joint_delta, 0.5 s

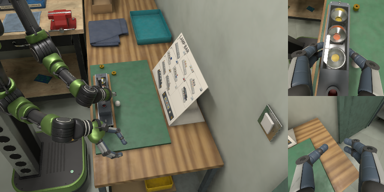R joints 45 -15 122 55 -73 53, 473 -450 186, 71 -41 -57, -50 -87 0, 40, tips 0 -29 146, 12 28 147, -12 28 146. L joints -57 20 69 -54 -94 -139, 425 -60 71, -2 65 -76, 100 1 -1, 54, tips 0 36 145, 12 -35 147, -12 -35 146. Torso joints 702. Base. Camera 446 -962 1058, 14 65 -74, 98 -18 3

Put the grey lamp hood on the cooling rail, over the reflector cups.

R500500500500500500499t500500500i500500500m500500500 L500499504500498497519t500512500i500489500m500489500 B500500500
